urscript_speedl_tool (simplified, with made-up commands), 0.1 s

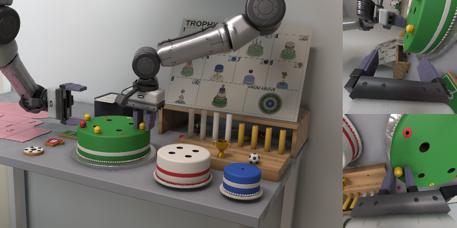R -61 363 1215, -2 100 10, -92 -5 39, 24. L -261 354 1350, 92 0 -39, 0 100 0, 94. Base. Camera 465, 1 26 96, 100 -4 0

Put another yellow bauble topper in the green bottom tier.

right: speedl(in_tool([0.000, 0.000, 0.000, 0.00, 0.00, 0.00]), a=5)
right: rq_move(188)
left: speedl(in_tool([0.000, 0.000, 0.000, 0.00, 0.00, 0.00]), a=5)
left: rq_move(0)
set_base([0.000, 0.000, 0.00])
